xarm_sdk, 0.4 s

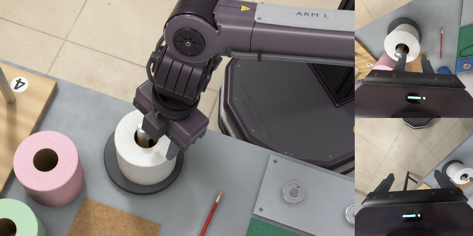R 503 -93 278, 0 0 -100, 0 100 0, 110. L 611 222 153, 16 4 -99, -34 94 -1, 39. Camera 769 536 1020, -21 -36 -91, -90 43 4
right.set_servo_cartesian([503.2, -92.7, 277.7, -179.9, -0.1, 179.9])
right.set_gripper_position(850)
left.set_servo_cartesian([611.1, 222.4, 153.1, -179.4, 9.3, -160.1])
left.set_gripper_position(301)

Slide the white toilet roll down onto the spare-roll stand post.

right.set_servo_cartesian([503.0, -93.0, 277.7, -180.0, 0.0, 180.0])
left.set_servo_cartesian([559.5, 240.3, 206.8, -179.5, 9.2, -160.0])
